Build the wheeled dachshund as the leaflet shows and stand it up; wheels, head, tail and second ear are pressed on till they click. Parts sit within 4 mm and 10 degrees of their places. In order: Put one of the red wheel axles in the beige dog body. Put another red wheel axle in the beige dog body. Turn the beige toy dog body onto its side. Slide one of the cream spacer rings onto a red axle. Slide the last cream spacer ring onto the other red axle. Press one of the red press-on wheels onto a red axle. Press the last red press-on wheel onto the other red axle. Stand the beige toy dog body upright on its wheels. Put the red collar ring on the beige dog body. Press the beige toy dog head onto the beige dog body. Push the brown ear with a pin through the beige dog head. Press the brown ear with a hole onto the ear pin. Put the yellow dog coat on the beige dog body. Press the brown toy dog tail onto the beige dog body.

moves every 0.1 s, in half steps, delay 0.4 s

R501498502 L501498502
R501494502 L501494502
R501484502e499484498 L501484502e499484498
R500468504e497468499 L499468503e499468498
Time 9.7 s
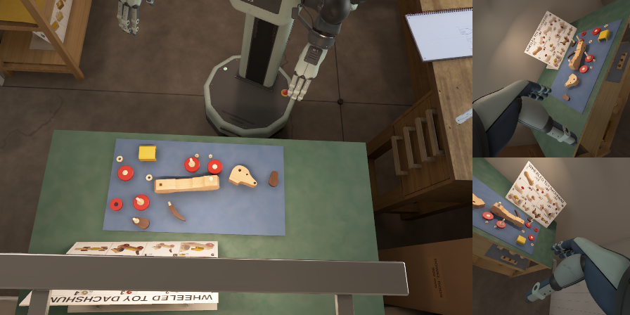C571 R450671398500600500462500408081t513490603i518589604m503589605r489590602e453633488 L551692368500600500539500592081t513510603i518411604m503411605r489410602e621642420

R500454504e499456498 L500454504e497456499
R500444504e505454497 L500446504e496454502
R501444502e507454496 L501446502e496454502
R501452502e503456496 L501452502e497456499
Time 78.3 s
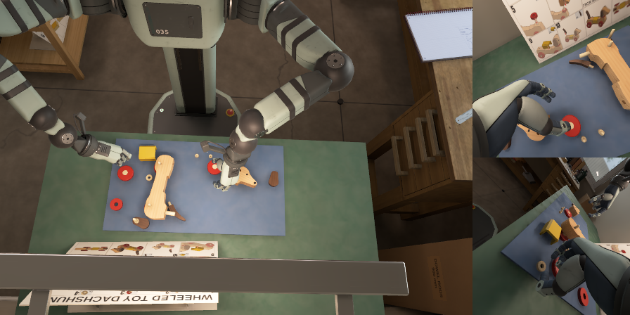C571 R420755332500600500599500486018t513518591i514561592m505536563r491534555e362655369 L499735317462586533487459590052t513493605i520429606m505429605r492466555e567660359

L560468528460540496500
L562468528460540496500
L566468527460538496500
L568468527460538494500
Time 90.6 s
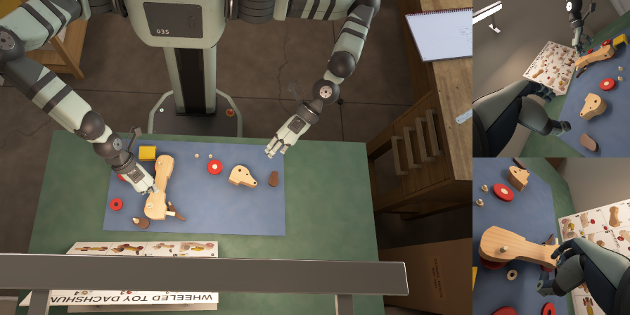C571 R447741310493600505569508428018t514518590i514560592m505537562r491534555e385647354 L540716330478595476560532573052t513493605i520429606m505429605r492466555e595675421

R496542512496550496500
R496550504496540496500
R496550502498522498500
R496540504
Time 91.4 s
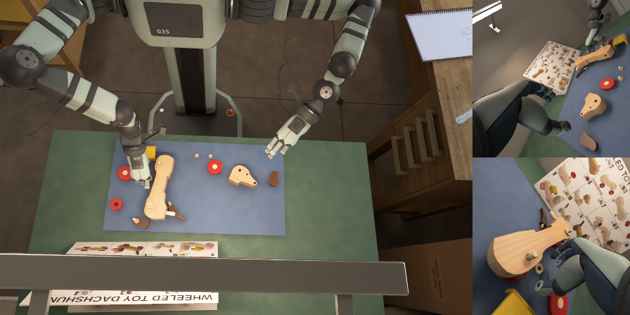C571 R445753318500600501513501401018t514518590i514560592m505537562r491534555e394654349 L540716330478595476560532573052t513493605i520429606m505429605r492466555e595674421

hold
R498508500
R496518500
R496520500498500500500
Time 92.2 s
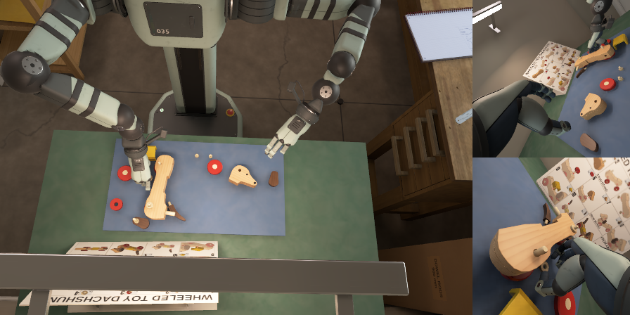C571 R445758317500600501513501401018t514518590i514560592m505537562r491534555e395657348 L540716330478595476560532573052t513493605i520429606m505429605r492466555e595674421

hold
R498500502
R498502500
R498506500
R498506502
R500506502
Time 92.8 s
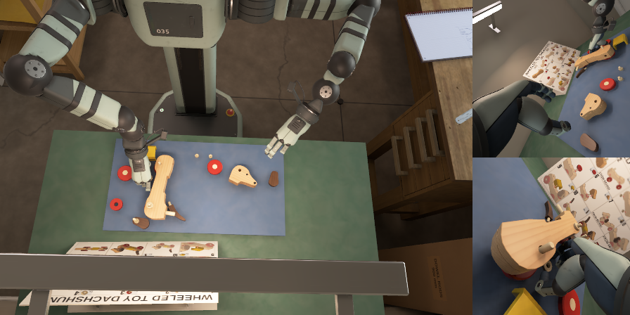C571 R445759317500600500513500401018t514518590i514560592m505537562r491534555e395659347 L540716330478595476560532573052t513493605i520429606m505429605r492466555e595674421

R498506504
R498498502
Ri500501501
hold
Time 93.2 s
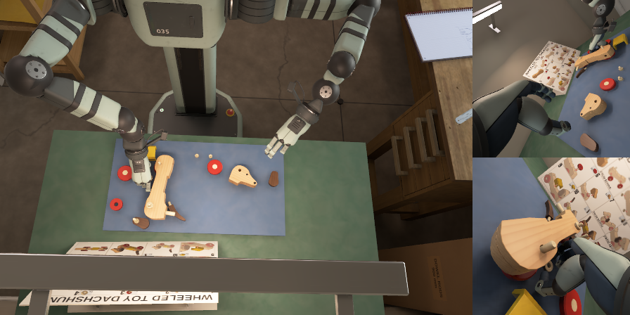C571 R445760317500600500513500401018t514518590i514560591m505537562r491534555e395660347 L540716330478595476560532573052t513493605i520429606m505429605r492466555e595674421

hold
hold
hold
R500500504t500502500i500498500
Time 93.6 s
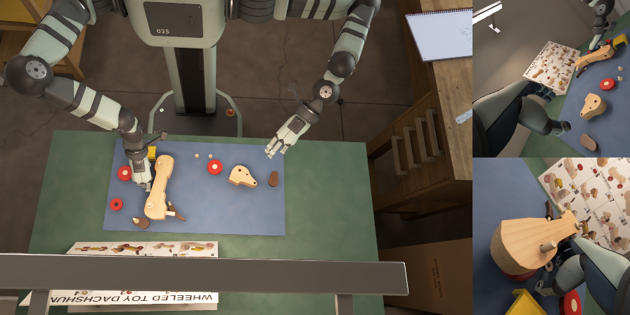C571 R445760317500600500513500401018t514518590i514560591m505537562r491534555e395660347 L540716330478595476560532573052t513493605i520429606m505429605r492466555e595674421

Rt500505500i500495500
R498500504
Ri500495500
Rt500502500i500495500
Rt500502500i500495500
Rt500502500i500495500
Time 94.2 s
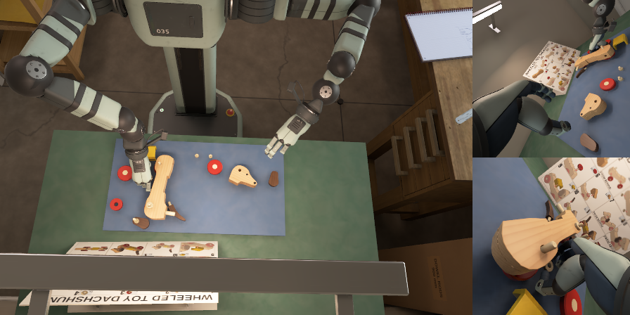C571 R445760317500600500513500401016t514519590i514559591m505537562r491534555e396660347 L540716330478595476560532573052t513493605i520429606m505429605r492466555e595674421

Rt500499500i500499500
Rt500502499i500498499m500500499r500500499
Ri501498498m500500497r500500497
R498502502t501505498i501496498
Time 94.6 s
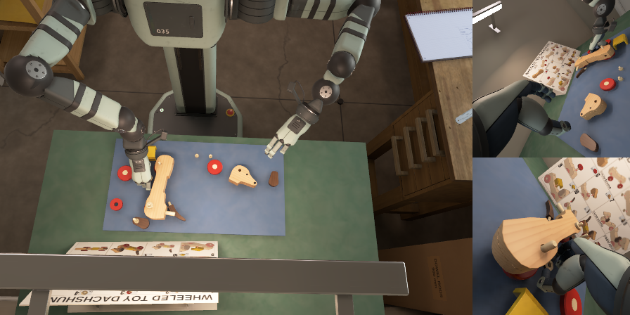C571 R445760317500600500513500401009t514523590i515553592m505537562r491534555e395660347 L540716330478595476560532573052t513493605i520429606m505429605r492466555e595674421

Rt501504499m500500497
Rm500500497r500500498
Rr500500498
R498502502m500500497r500500498
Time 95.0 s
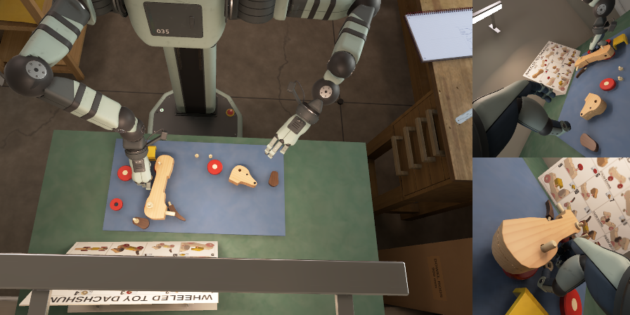C571 R445760317500600500513500401008t514524590i515552591m505537561r491534554e395660347 L540716330478595476560532573052t513493605i520429606m505429605r492466555e595674421

hold
Rm500500498r500501498
R498500502
hold
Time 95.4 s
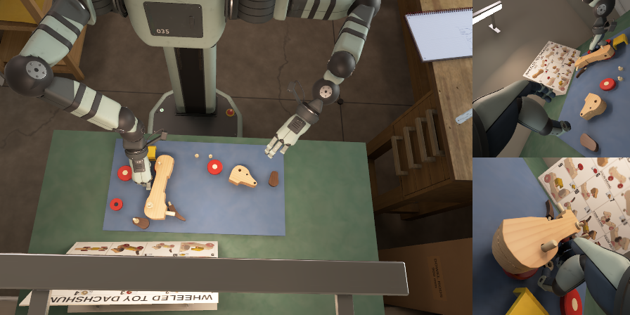C571 R445761317500600500513500401008t514524590i515552591m505537557r491534551e395660347 L540716330478595476560532573052t513493605i520429606m505429605r492466555e595674421

R498502502
hold
hold
R498500502
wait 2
R498492502
R498484502
R500478502
R496476504500498500500
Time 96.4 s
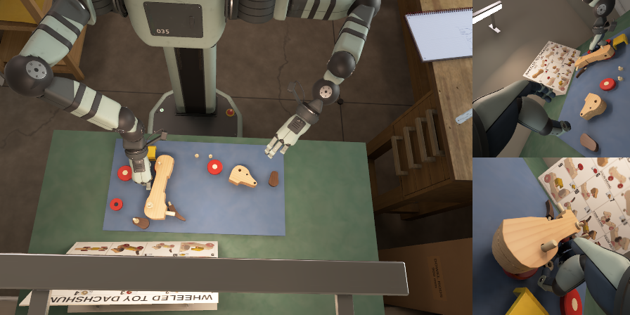C571 R445760317500600500513500401008t515524590i515552591m505537555r491535549e395660347 L540716330478595476560532573052t513493605i520429606m505429605r492466555e595674421

R482474504500494500500
R464474508502486500500
R446468516506474502500
R442458522508460504500
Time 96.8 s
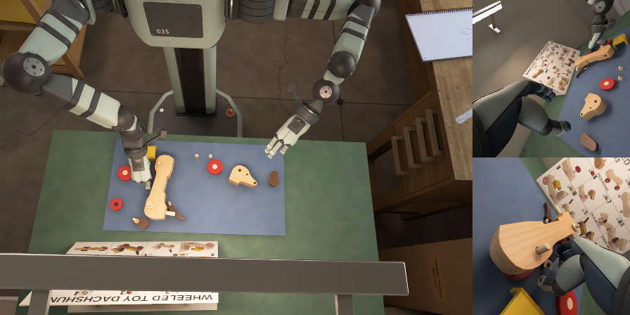C571 R445757317500600500513500401008t515524591i515552591m505537555r491535549e395658347 L540716330478595476560532573052t513493605i520429606m505429605r492466555e595674421

R472438522508452504500
R512424520508448504500e470450538
R554432518510446506500e512456512
R578454515510446506500
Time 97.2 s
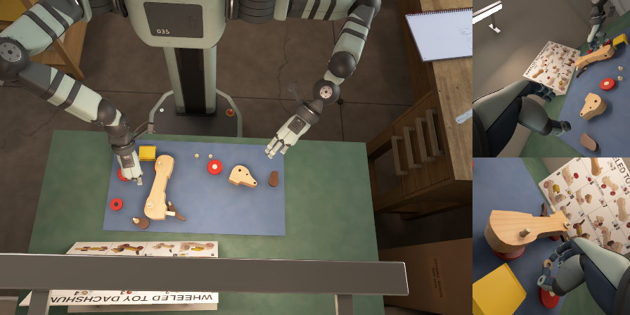C571 R437751319499600502526503404008t515524591i515552591m505537555r491535549e386652352 L540716330478595476560532573052t513493605i520429606m505429605r492466555e595674421

R588482513510452506500
R580506509508460504500
R550526508506472502500
R516534504502486500500
